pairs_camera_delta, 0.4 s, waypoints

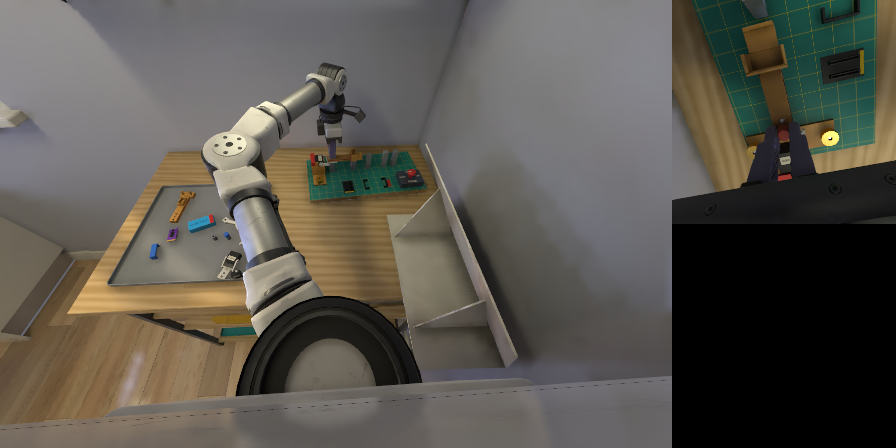R -13 -240 758, -1 58 81, 14 80 -58, 12. Base. Head -3 54. Camera 573, 0 -58 -81

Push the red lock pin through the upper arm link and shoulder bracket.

position x=+0 y=+9 z=+12 rotation rx=+0.1 ry=+0.7 rz=+0.1 grip=-12 | base forward=+0 left=+0 turn_left=+0.0 | head pan=-0.4 tilt=-0.5
